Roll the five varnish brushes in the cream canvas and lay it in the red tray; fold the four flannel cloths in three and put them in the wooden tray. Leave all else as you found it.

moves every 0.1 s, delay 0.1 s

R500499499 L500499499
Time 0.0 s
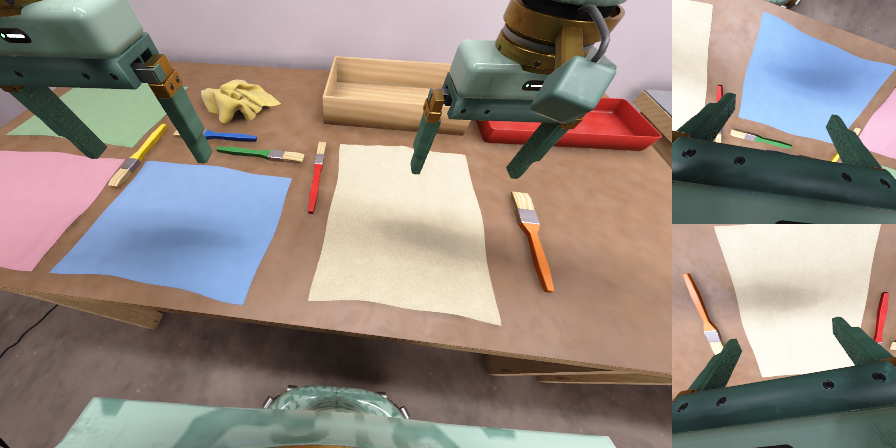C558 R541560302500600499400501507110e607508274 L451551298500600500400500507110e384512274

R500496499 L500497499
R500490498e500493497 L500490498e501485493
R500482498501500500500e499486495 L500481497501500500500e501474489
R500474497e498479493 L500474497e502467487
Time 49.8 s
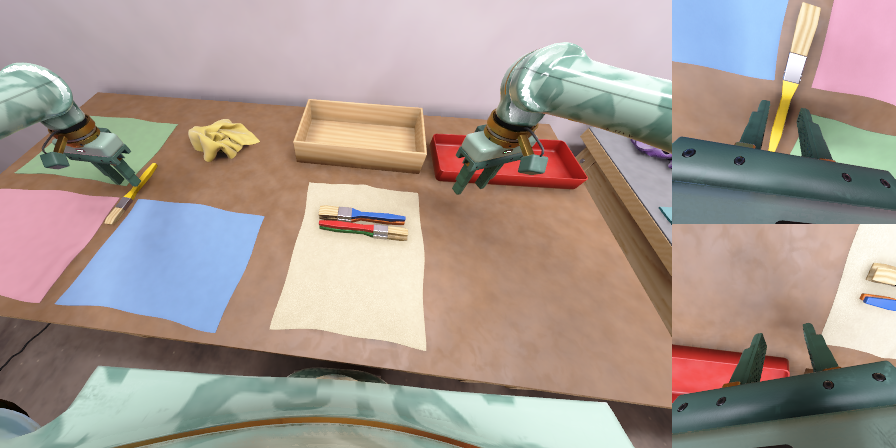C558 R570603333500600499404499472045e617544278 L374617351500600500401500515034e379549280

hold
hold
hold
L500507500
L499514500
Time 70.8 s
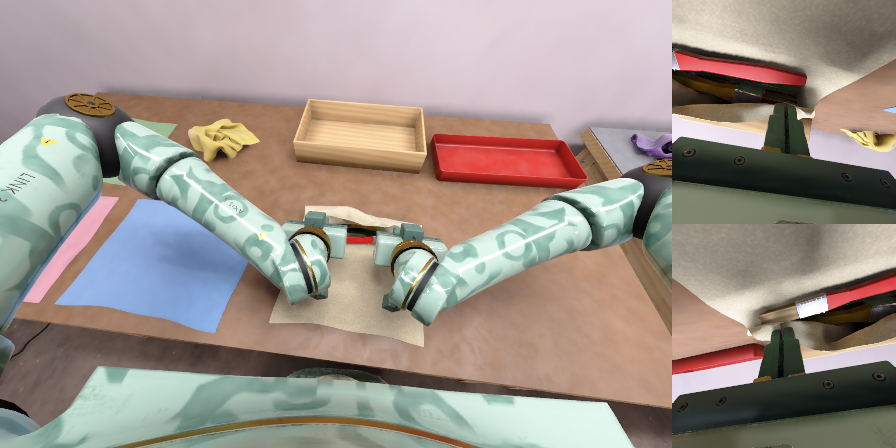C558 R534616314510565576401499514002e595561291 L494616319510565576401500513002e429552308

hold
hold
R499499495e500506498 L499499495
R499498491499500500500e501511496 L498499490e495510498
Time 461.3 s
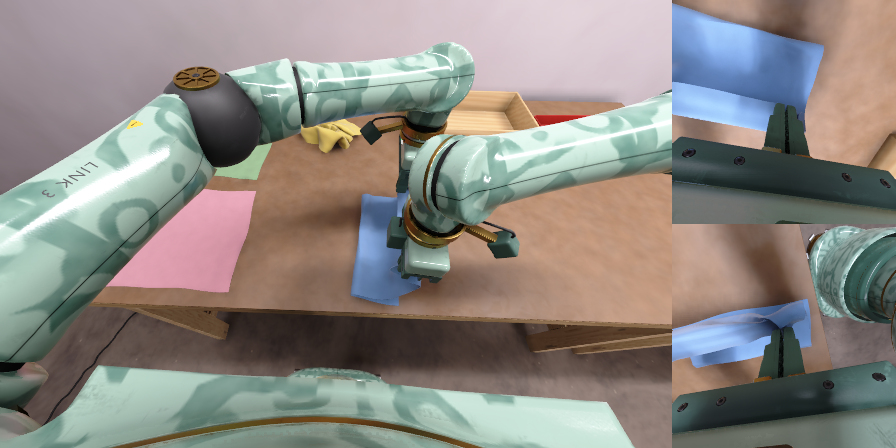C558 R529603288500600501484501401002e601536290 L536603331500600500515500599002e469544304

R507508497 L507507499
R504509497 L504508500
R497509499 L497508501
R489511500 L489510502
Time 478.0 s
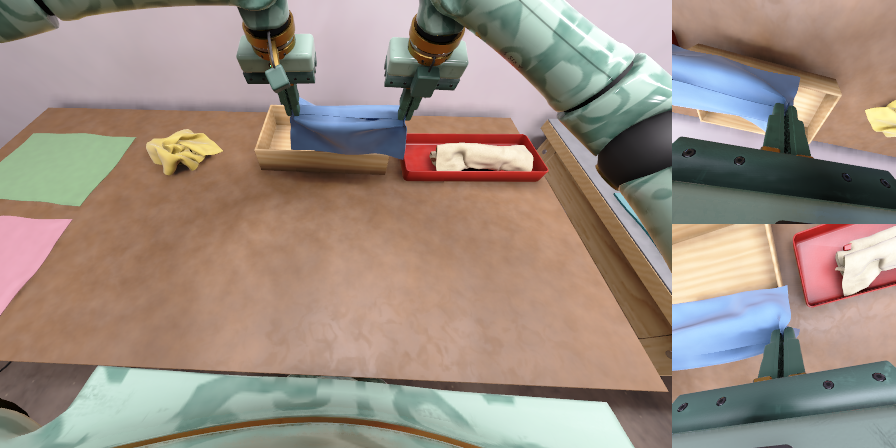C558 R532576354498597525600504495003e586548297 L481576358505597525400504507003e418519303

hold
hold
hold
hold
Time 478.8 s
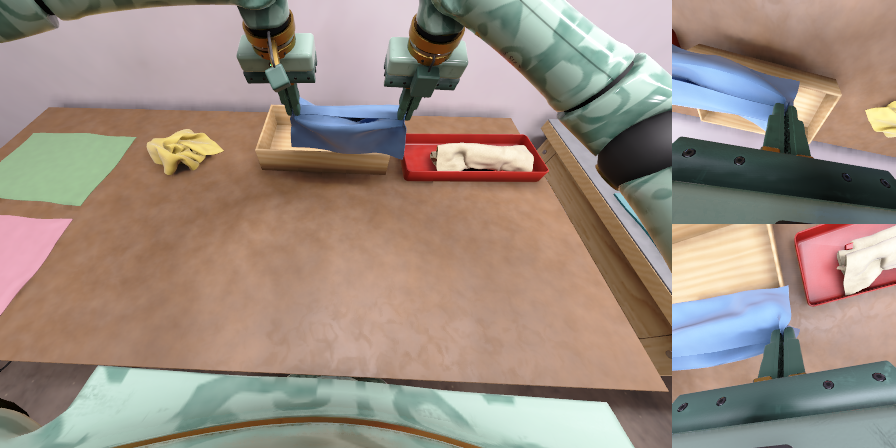C558 R532575354498597525600504495003e586548297 L481575358506597525400504507003e418519303

hold
hold
hold
R500500501 L498500501
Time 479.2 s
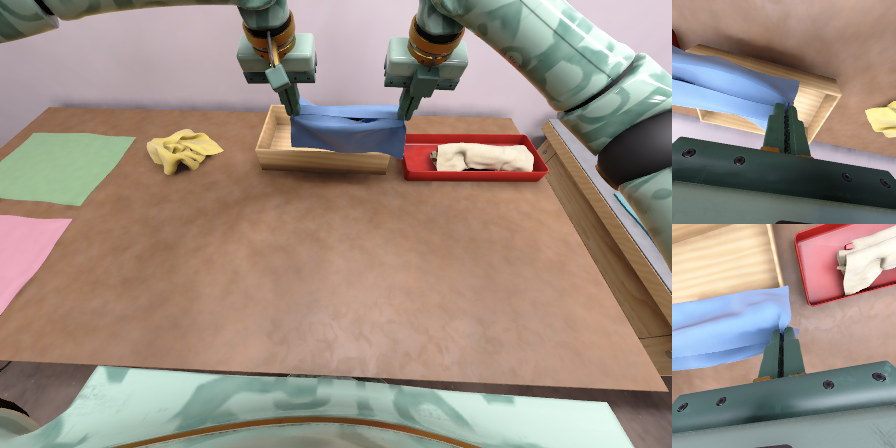C558 R532575354498597525600504495003e586548297 L481575358506597525400504507003e418519303

R496500506502500499500 L493500506502500501500
R491500513504501498500 L488500512504500501500
R487500518505501498500 L484501517505500500500
R486500520505500499500 L483501520505500500500
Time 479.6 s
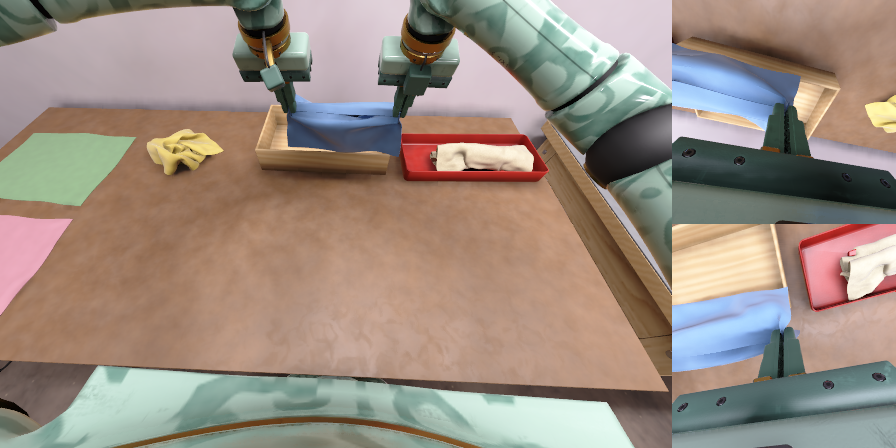C558 R529576359499596529600503494003e581549299 L478576362506596529400504508003e416521303

R487501522506500499500 L483501522505500500500
R488502524506500499500 L484501524506499500500
R490502526507500499500 L486502526507499500500
R491503528508500499500 L487503528507499501500
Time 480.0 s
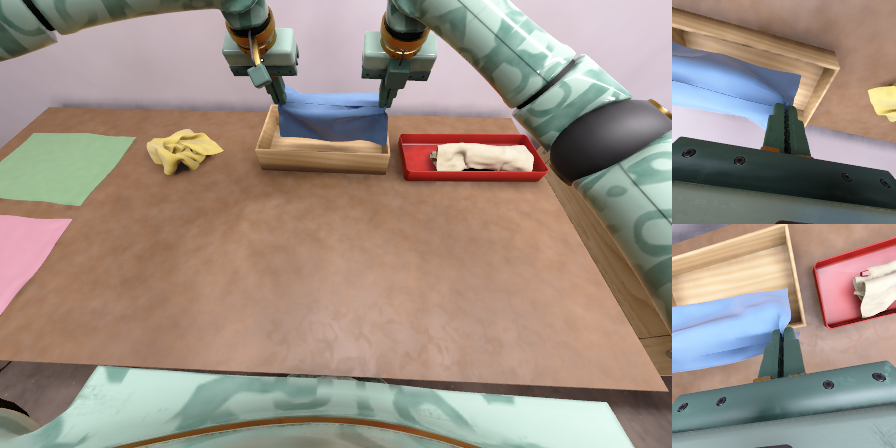C558 R523576369499593536600503495003e572549300 L472576372507593536400504508003e415524303

R494504530508500499500 L490505530508499501500
R497506532509500499500 L492505532509500500500
R498508533510500499500 L493508532509500500500
R499511532509500499500 L494511532509499500500
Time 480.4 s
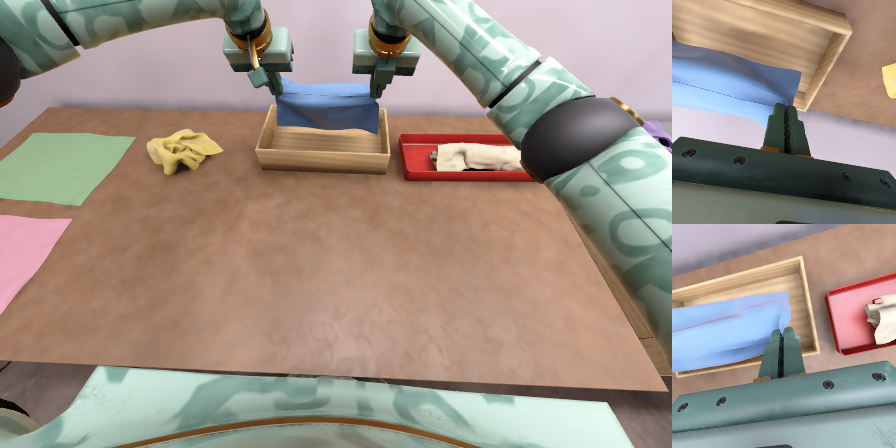C558 R521579382499589546600503495003e564549301 L469579385507589546400504509003e417529305

R500513528508500498500 L495514528508499500500
R502516524506500498500 L496516523506499501500
R502521518504501499500 L497521518504499501500
R503525514503501500500 L498525514503500501500
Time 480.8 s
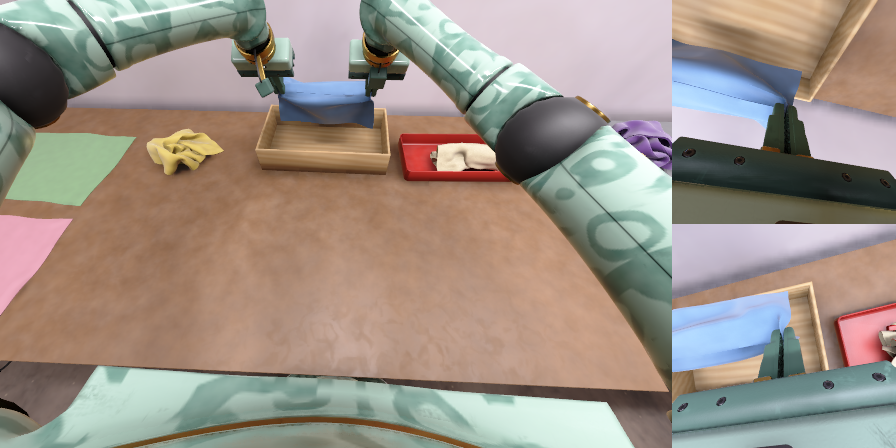C558 R520585392500585553600503496003e556550301 L469585395507585553400504508003e423536307

R503527508 L498527508
R503525503 L498525503e504511501
R503522500 L497523500e503508501
R503520499 L497519499
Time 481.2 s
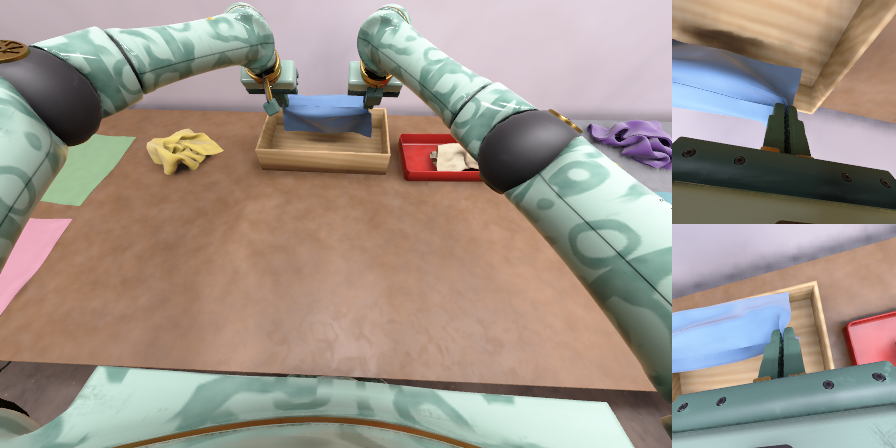C558 R520596394500584554600503495003e554554300 L469596398508584554400503509003e425541308

R502514496500500499500 L497513496500499501500
R502507492499500499500 L497507492499499501500
R502503489498501499500 L497503489497499501500
R502504487497501499500 L497503488497499501500
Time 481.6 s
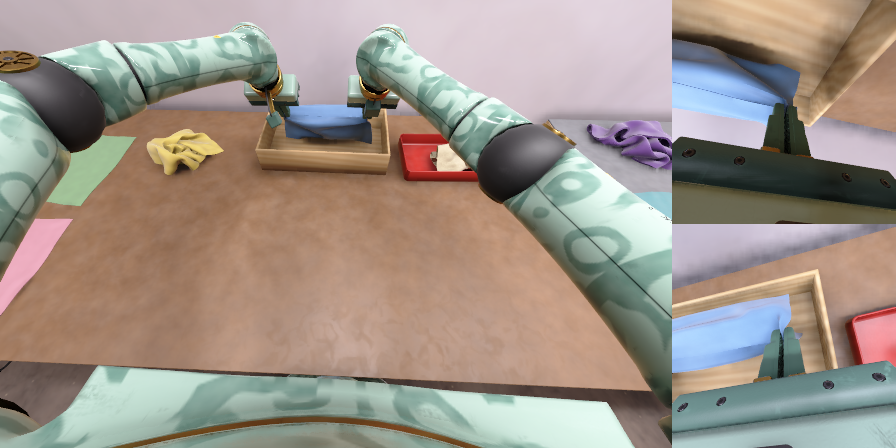C558 R520600392500585553600503496003e557557300 L469600395507585552400503509003e423542307

R502506486496500499500 L496505487496499501500
R502507486495500500500 L497506486495500500500
R502507486494501500500 L497507486494500500500
R502509486493501499500 L497509486494500501500
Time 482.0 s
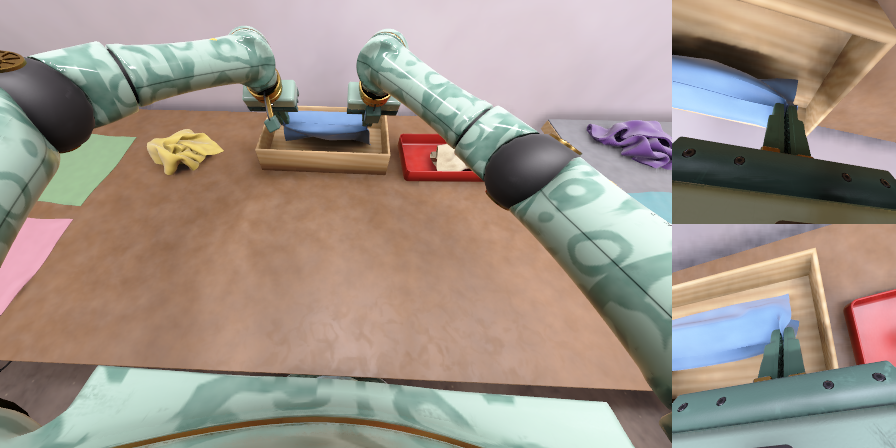C558 R520602387499587549600503496003e559559300 L469602390508587548400504509003e421542307

R501511487493500499500 L497510487493499501500
R501512488493500500500 L497511487493499501500
R502513488492501500500 L497513488492500501500
R502514489492501500500 L497514489492500502500
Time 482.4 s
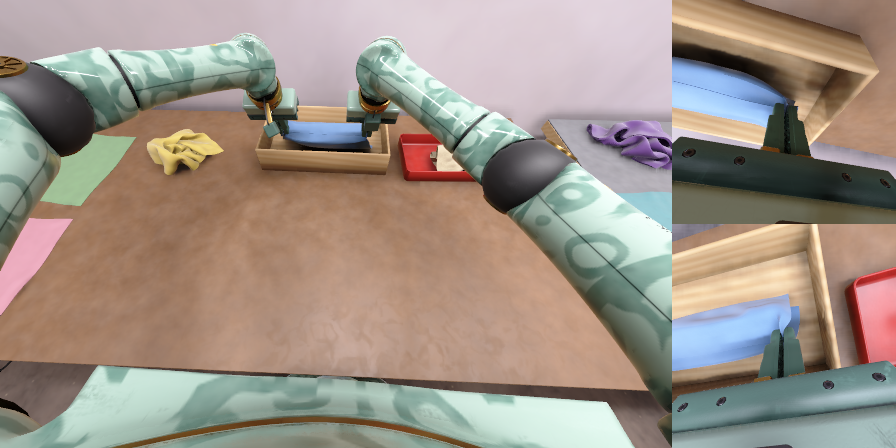C558 R519607382499592538600503495003e559561299 L468607385507592538400504508003e421544307

R501514490492500499500 L497514491492499502500
R502514491492500499500 L497514491493499501500
R502514491493500500500 L497514491493500501500
R502514492493500500500 L497513492493500501500
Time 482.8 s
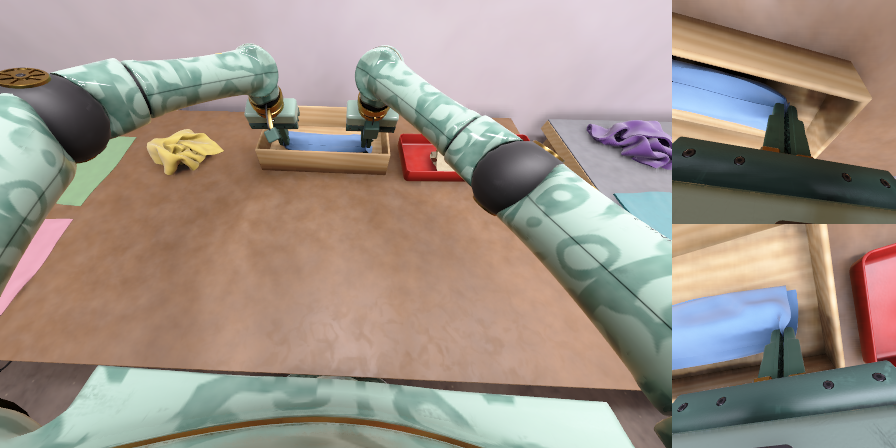C558 R519613378498596528600503495003e555561299 L468613381506596528400504508003e423547307

R502513493493501500500 L498513493493500501500
R502512494494501499500 L497512494494500501500
R502511494495500499500 L497511495495499501500
R502509495495500499500 L497509495496499501500
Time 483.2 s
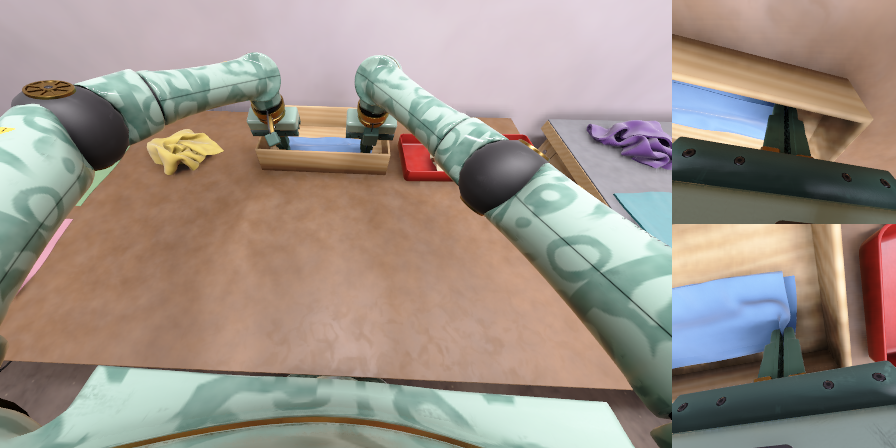C558 R519618376498598520600503494003e550560299 L468618379506598520400505507003e427550307

R502505497 L498506497497500501500
hold
R503501499
hold
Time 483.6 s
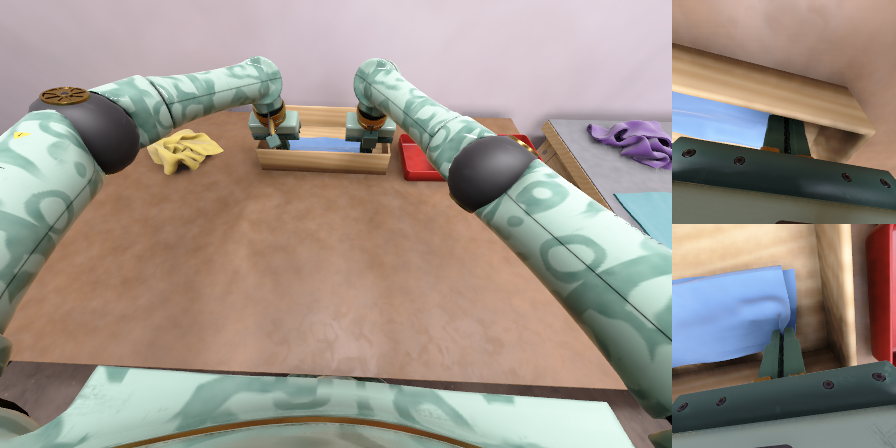C558 R519619375498598517600503494003e547559298 L468620378506598517400505507003e428551308

hold
hold
R502503499 L498502499
R502505499500500500510 L498505499500499501510
R503504498 L496504499500499501509
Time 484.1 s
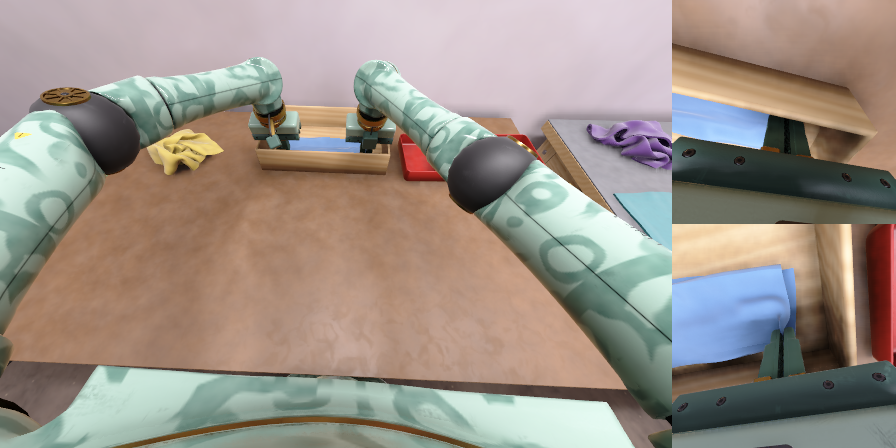C558 R519621375498598517600503494013e547559298 L468621378505598517400504507006e428551308

R505501499500500499511 L495501499500500501518
R506499499 L494499499
R506498499 L494498500501500500508
R504493498501500500500 L496492499
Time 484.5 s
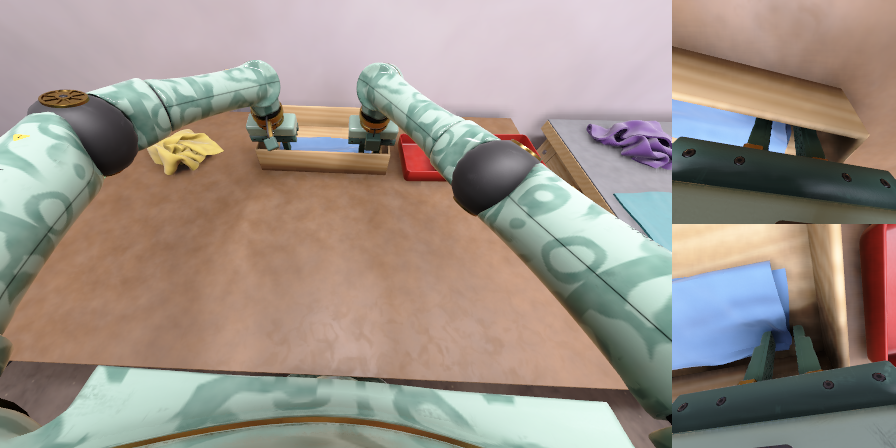C558 R522621375499598517600502494024e550561298 L465621378505598517400504507026e427551307

R502486497502500500504 L498485498501500500500
R501475496503500500500 L499475497503500500500e487482500
R500466496503500500500 L500466496504500500504
R500460495504500500500e521491504 L500459495504500500500
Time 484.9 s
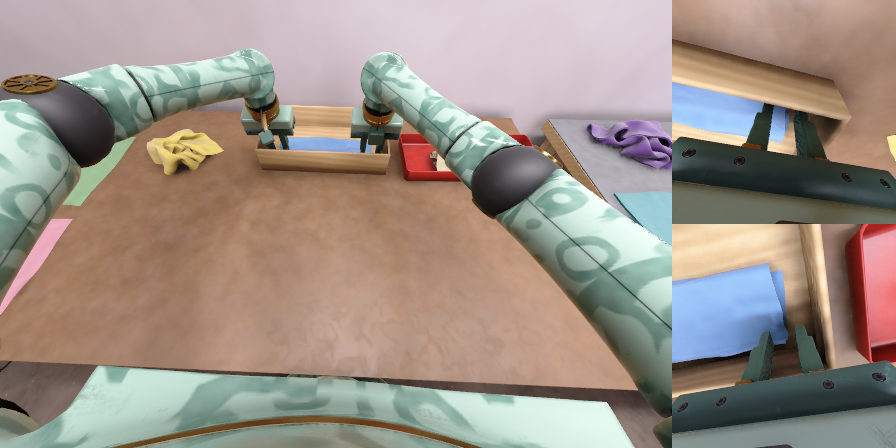C558 R522612373499598521600502494028e558562299 L465612377505598521400503507030e421545307

R499457495504500500500 L500457495504500499500
R500461495503500500500 L500461496503500499500
R500468496503500500503 L500468496503500500500
R500482498 L500481498
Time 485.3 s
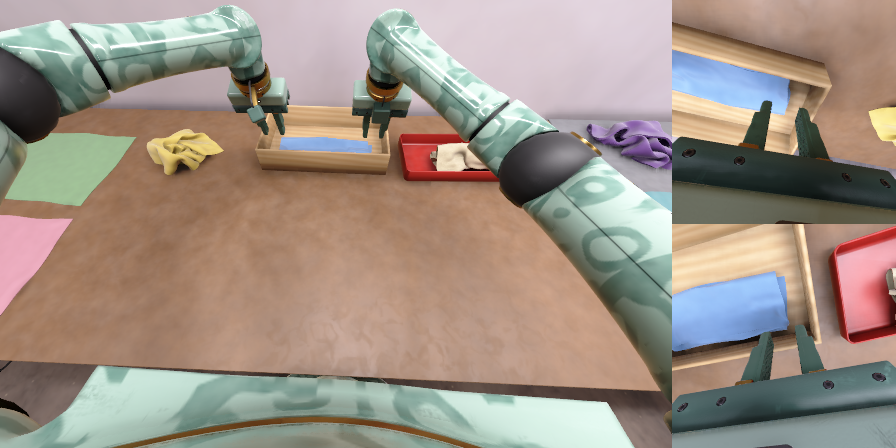C558 R522597372499597526600502495028e564559300 L465597375505597525400504507030e416538305

R500492499
hold
hold
hold
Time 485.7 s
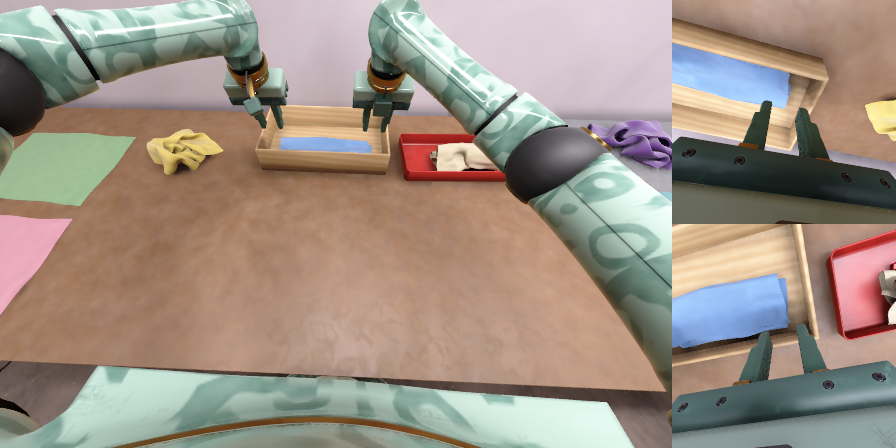C558 R522594371499596527600503495031e565557300 L465594375505596526400503507030e415535305

hold
hold
hold
L501500499
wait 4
B500504500
B499509500
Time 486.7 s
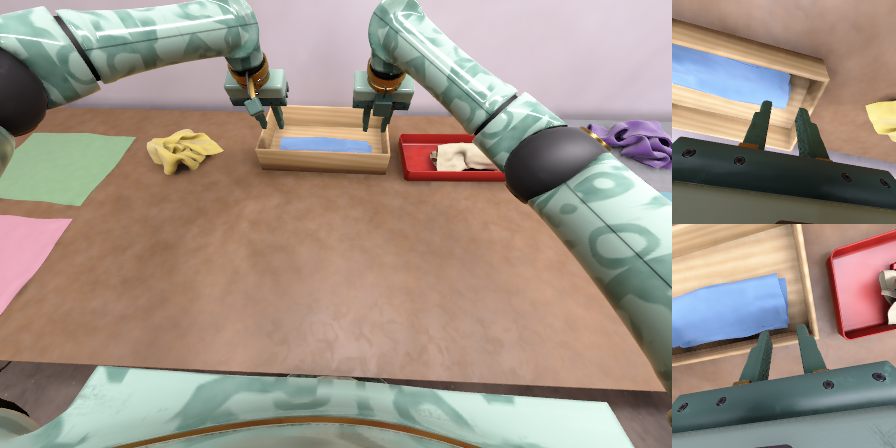C558 R522594371499596527600503495031e565557300 L465595375505596526400503507030e415535305

B498513501
B497518501
B497522501
B497527501
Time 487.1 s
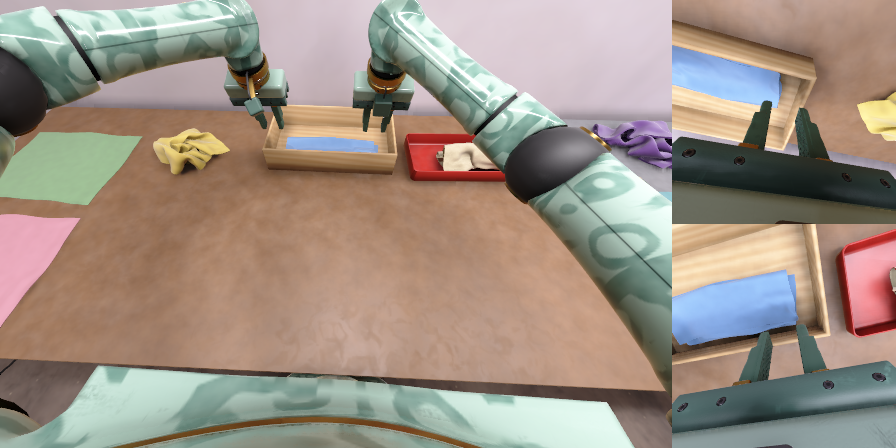C558 R522594371499596527600503495031e563557300 L465594375505596526400503507030e414535305

B496531502
B495536502
B494539503
B494543503
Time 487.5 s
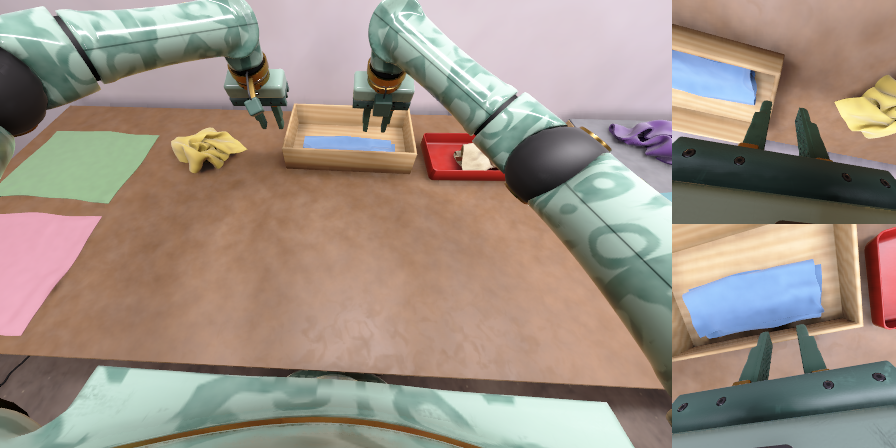C558 R522594371499596527600503495031e563557300 L465594375505596526400503507030e413535305

B494547503
B493550502
B493552503
B493555503
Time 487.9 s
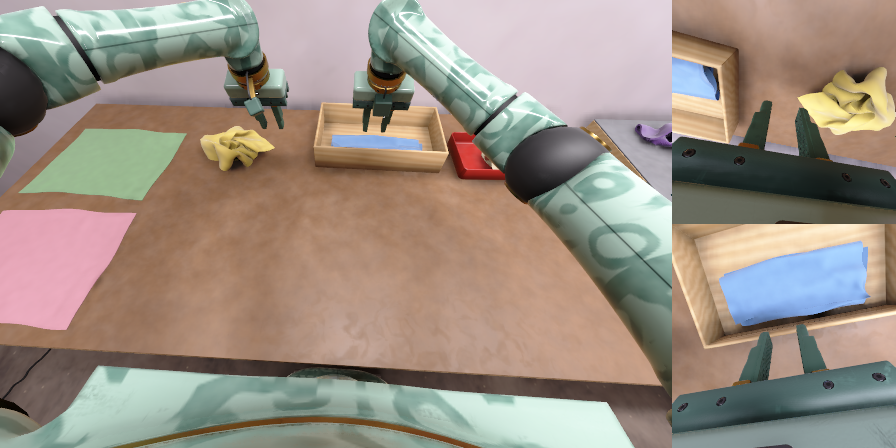C558 R522594371499596527600503495031e562557300 L465595375505596526400503507030e412535304

B492558503
R499500500 B491560503
B491562504
B491564504
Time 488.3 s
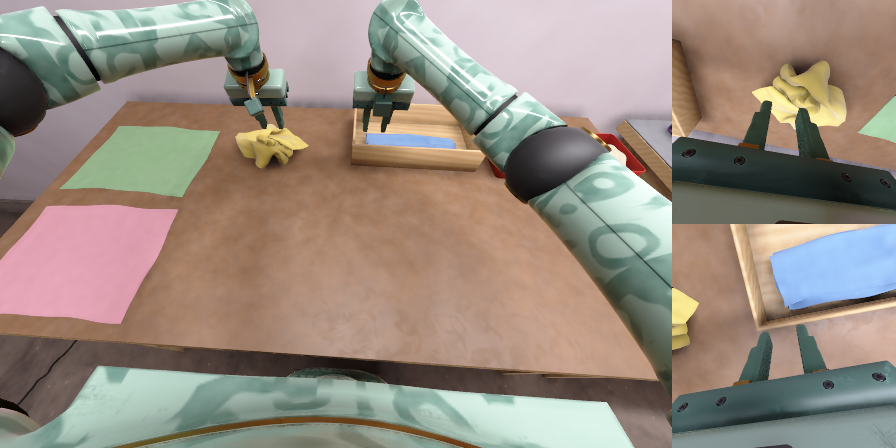C558 R522594371499596527600503495031e561557300 L465595375505596526400503507030e412535304

B491565504
B491565504
B491565504
B491566504
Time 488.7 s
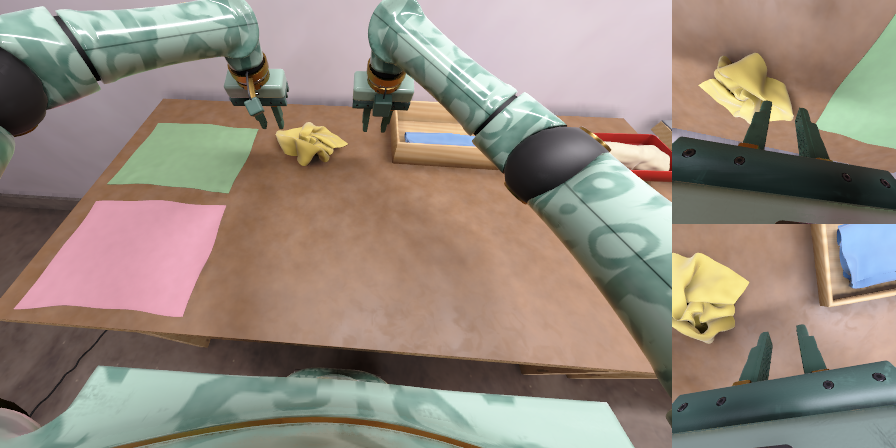C558 R522594371499596527600503495031e561557300 L465595375505596526400503507030e412535304

B491566504
B492565503
B492563503
B491562504
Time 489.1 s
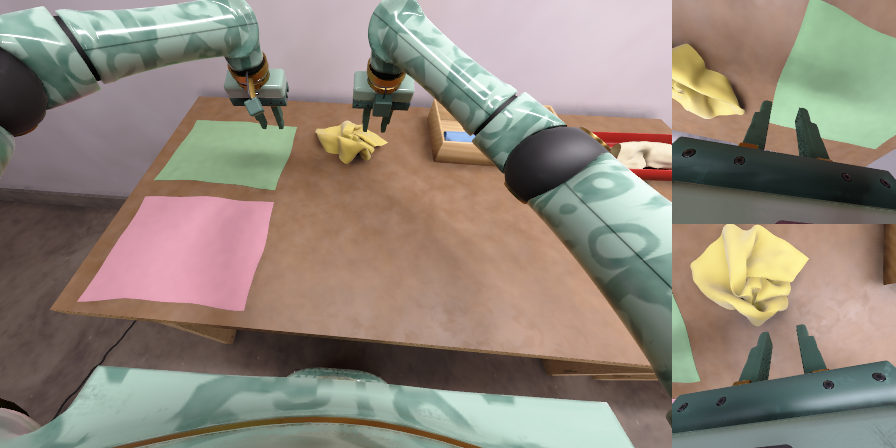C558 R522594372499596527600502495031e562557300 L465595375505596526400503507030e412535305

B491561504
B492560503
B493557503
B493554503
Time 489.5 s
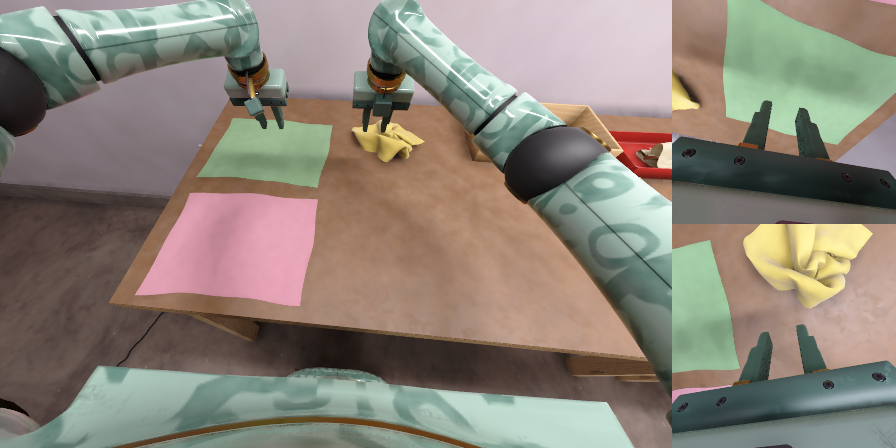C558 R522594372499596527600502495031e565557300 L465594375505596526400503507030e416535305

B493551503
B493549503
B494545503
B494541502
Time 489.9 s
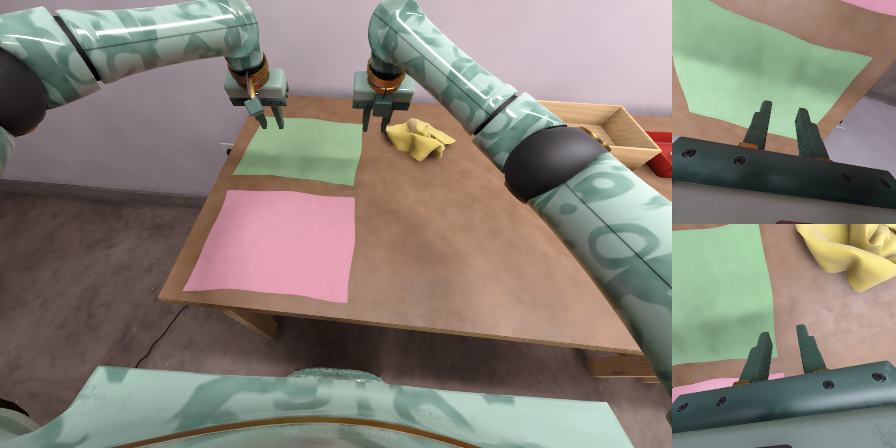C558 R522594372499596527600502495031e563557300 L465595375505596526400503507030e413535305

B495538502
B495534502
B496529502
B497525502
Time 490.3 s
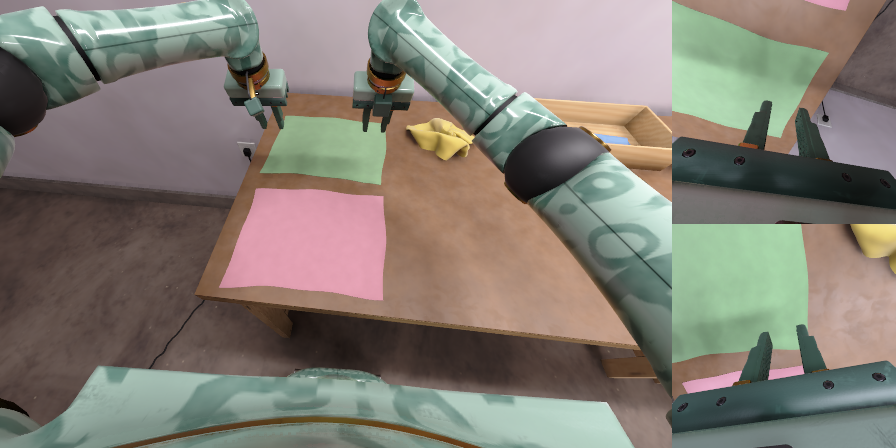C558 R522594371499596527600502495031e564557300 L465595375505596526400503507030e414535305

B497520501
B498516501
B499511501
B499507500
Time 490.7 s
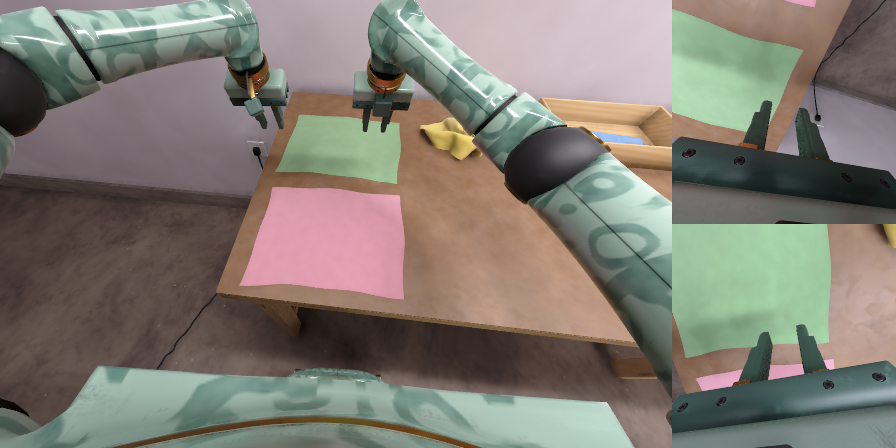C558 R522594372499596527600502495031e565557300 L465595375505596526400503507030e415535305

hold
hold
hold
hold
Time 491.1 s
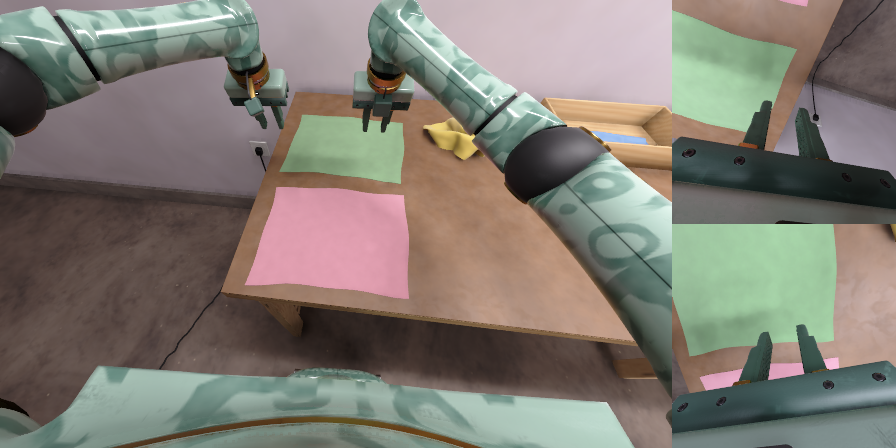C558 R522594372499596527600503495031e565557300 L465594375505596526400503507030e415535305

hold
hold
R499499489500502501500 L500498495499507502500
R497498478499505501500 L500498491498513504500
R495498468498508502500 L500499489498516505500
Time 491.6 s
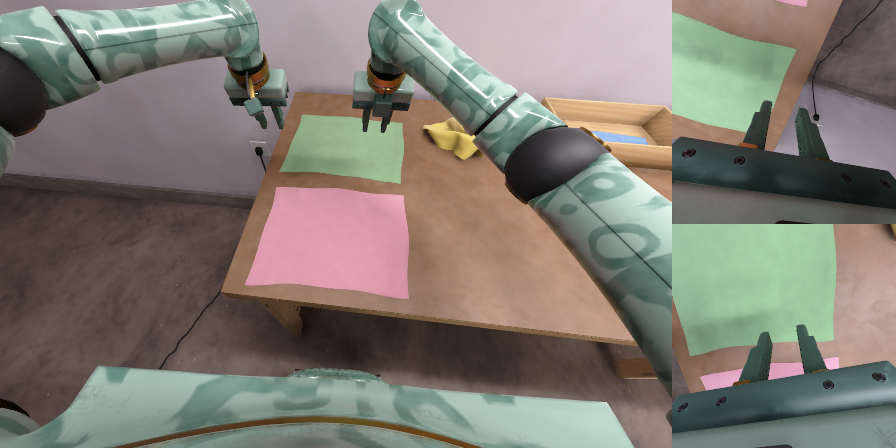C558 R522594370499596527600503494031e566558300 L465594374505597526401502510030e415535305

R492498462498510503500 L500500489497517504500
R488500455497513503500 L500501489497517504500
R484500451496516504500 L500501489497516504500
R481501451495518504500 L500501488497516504500
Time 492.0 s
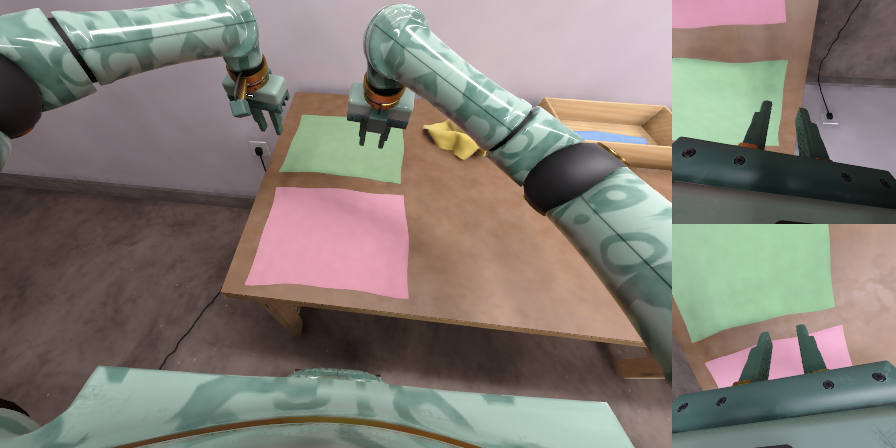C558 R518594352499597524597507477031e575561298 L465595369504598521407496536030e413536304

R480502453495519504500 L500502488497517504500
R479503457495519503500 L501503488497517503500
R479504460495519503500 L501504489497517503500
R478504464495519504500 L500504489497516503500
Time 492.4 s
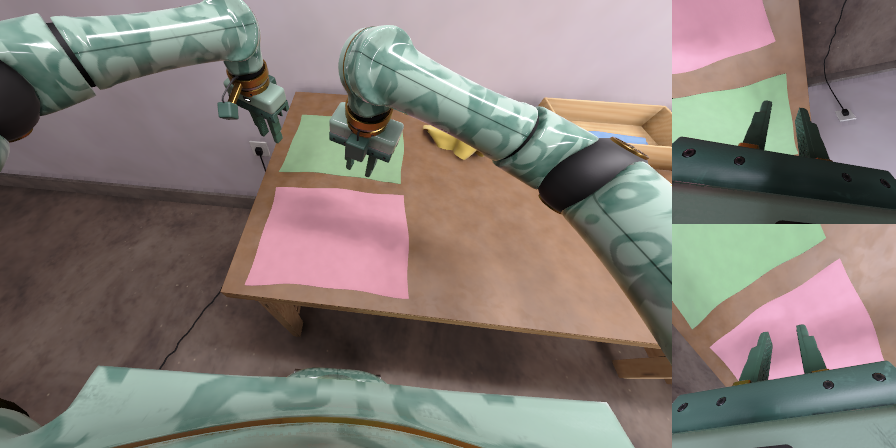C558 R510595334500598518587509451031e576558298 L465596365503599516419494558030e412537304

R476504465495519504500 L501505488497516503500
R476504468495519503500 L501505488497517503500
R476506470496519502500 L500506488498517502500
R476506472496519502500 L500506489498517502500
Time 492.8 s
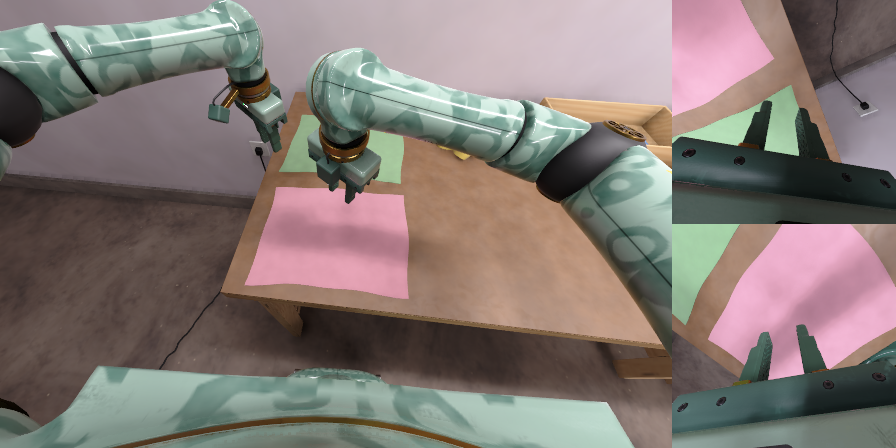C558 R501597322499599513572509431031e572555300 L465598361502599512433493574030e412538304

R475507473496519502500 L500506489497517502500
R475507475496519502500 L501507488497517502500
R475509476496519502500e477501501 L501508488497516502500
R474509477496519502500e476503500 L501508489497516502500
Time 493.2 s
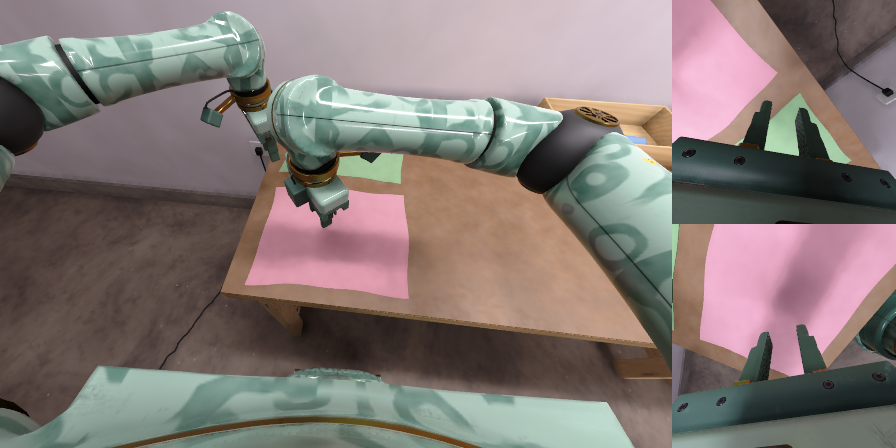C558 R491600311500600508550507414031e563552301 L465601356502600508454494588030e410541303

R474510479496519501500 L501509489497517501500
R473511481496519501500 L501510489497517501500
R472513481497519501500 L500511489497517501500
R471515483498519500500 L501513489497517501500
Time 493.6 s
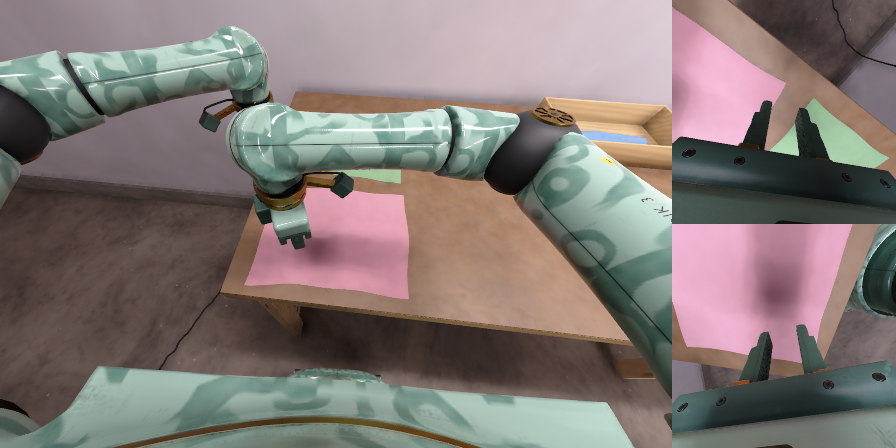C558 R479605301500600501521501402031e550553300 L466605351501600503480497598030e410544303

R470516485498518500500 L501515490498517501500
R469519487498516501500 L500517491499516500500e498509498
R470521489499514501500 L500519492500514500500
R475520493500508500500 L500520493500509500500
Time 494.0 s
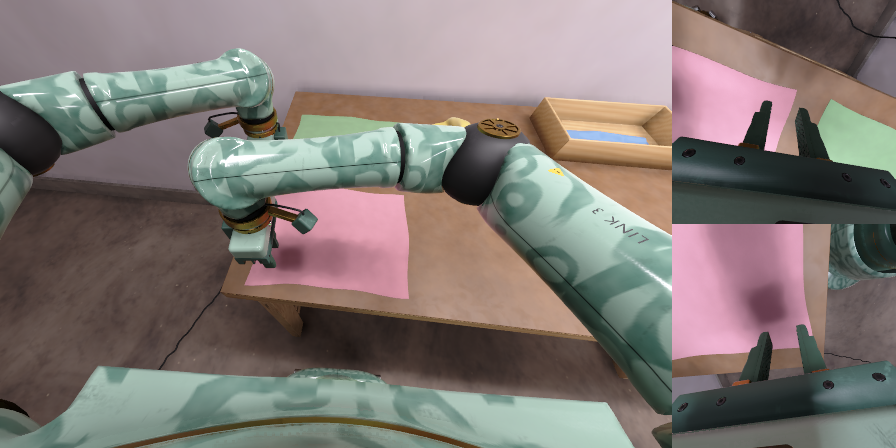C558 R466613296500600498496498400031e537556296 L466612347500600500504500600030e409549302

R481517497 L501520495
R490510499501500501500 L500512498
L501504499
hold
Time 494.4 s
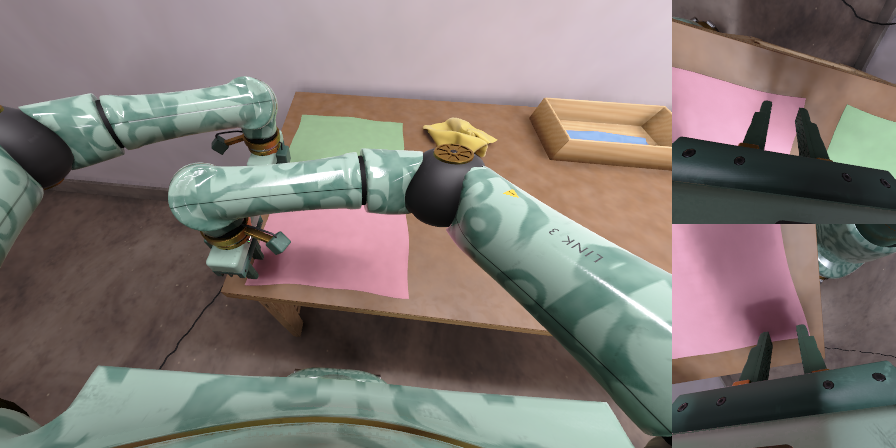C558 R460619294501600498490498400031e532559294 L466619346500600500509500600030e409552302

hold
R499504499 L499503499
R498508498 L499507499
R497510497 L499510499
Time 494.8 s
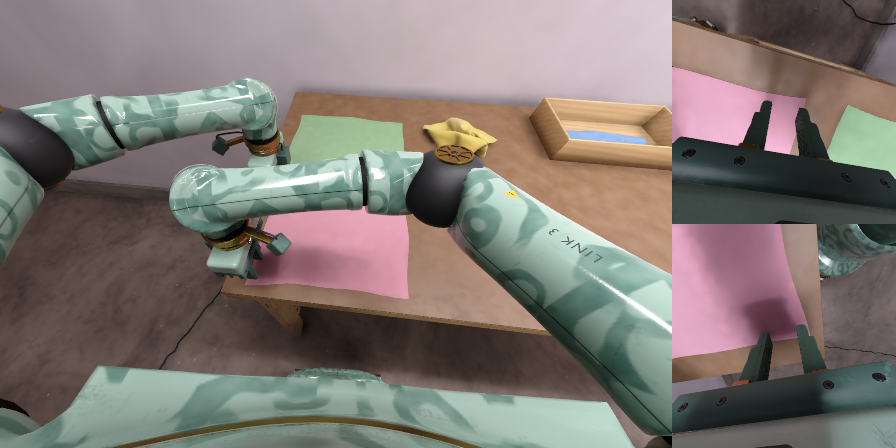C558 R460620294500600499491499400031e532559294 L466620346500600500509500600030e409552302

R497510498 L500509499
R499510499 L500509498
R500508499 L500508499
R500505499 L500505499
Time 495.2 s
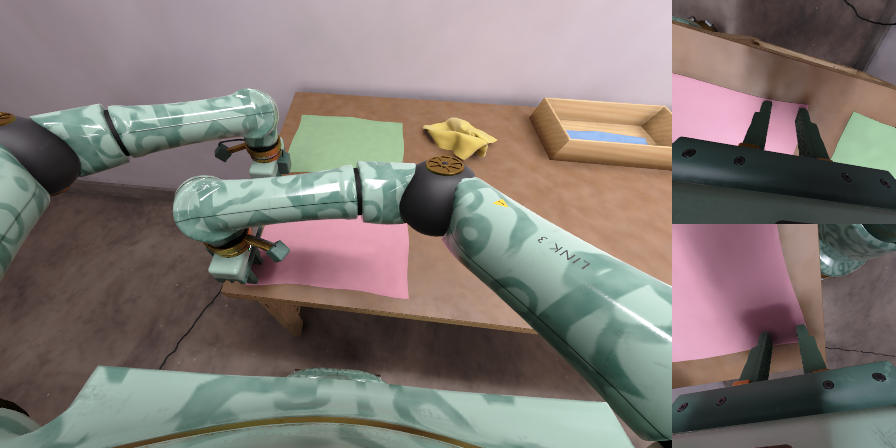C558 R459625294500600499491499400031e531563293 L466624345500600500509500600030e409555301

R500503500500500500494 L500503499500500500494
hold
R500503501499500500494 L499503499500500500495
L499503499
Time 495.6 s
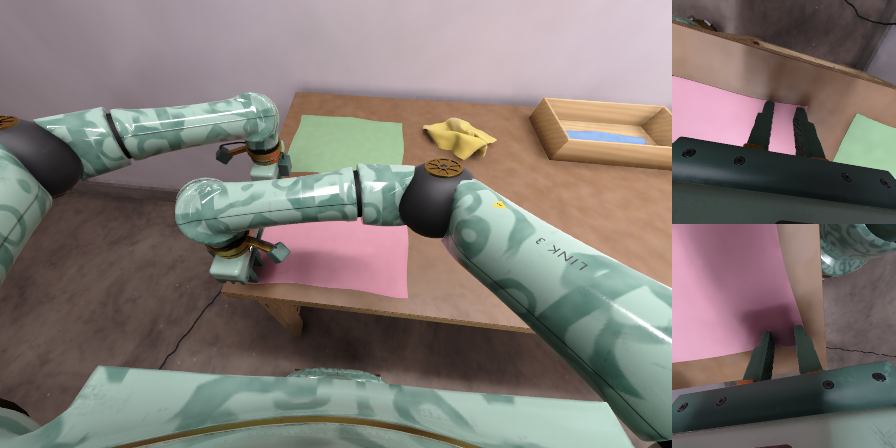C558 R458625294500600499491499400025e531563293 L466625346500600500509500600024e409555302

R501503501499500500495 L499503498500500500494
R501503502
R501503501500500500495 L499503499499500501495
R501503502 L499503498
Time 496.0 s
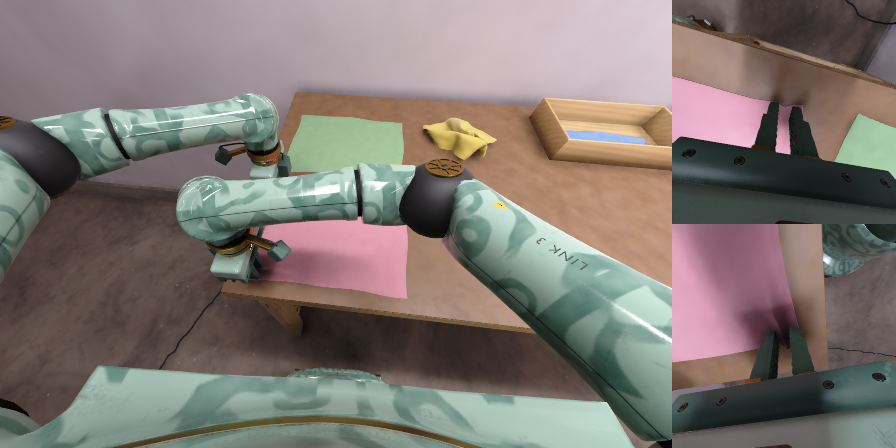C558 R458625295500600499491499400015e531563293 L466624345501600501509499600015e408555301

R500503501499500500497 L499503499500500500497
R500503501 L499503498
R500503501500500500497 L499503498500500500497
hold
